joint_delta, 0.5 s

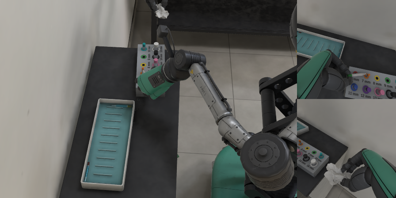R joints 106 72 -119 104 -75 32 -168, 506 -247 118, -9 36 -93, 96 28 1, 8, tips 11 30 125, 24 53 126, 5 51 128, -10 43 56, -22 42 51. L joints 58 49 -72 116 37 -64 120, 498 59 85, 12 -65 -75, -80 -51 31, 0, tips 15 -35 124, 16 -55 126, 6 -45 64, -10 -42 57, -21 -42 51. Torso joints 306. Base. Camera 385 898 960, 9 -65 -75, -99 -13 0

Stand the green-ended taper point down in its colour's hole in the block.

R501500500501500500500492t505520495i497492497m500488494r500500500l501500501 L682385424409644341099500t501491497i501509497m500501500r500500500l500500499 B500500500
